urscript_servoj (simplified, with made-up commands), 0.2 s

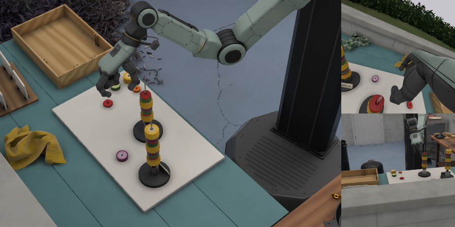R joints 37 39 92 17 -94 0, 678 -331 973, 11 19 -98, 90 -43 1, 36, tips 20 18 137, 20 94 137, 8 53 87, -13 49 78. Torso joints 576. Camera 1543 618 2275, -51 -43 -74, -64 77 -1
servoj([0.6426, 0.6742, 1.6096, 0.2972, -1.6475, -0.0025])
rq_move(175)
set_thumb([0.020, 0.018, 0.137])
set_index([0.020, 0.094, 0.137])
set_middle([0.008, 0.053, 0.087])
set_ring([-0.013, 0.049, 0.078])
set_torso([0.576])

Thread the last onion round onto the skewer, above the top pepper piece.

servoj([0.5372, 0.7110, 1.5129, 0.1419, -1.5635, -0.0625])
rq_move(174)
set_thumb([0.018, 0.018, 0.137])
set_index([0.020, 0.094, 0.138])
set_middle([0.008, 0.053, 0.088])
set_ring([-0.013, 0.048, 0.079])
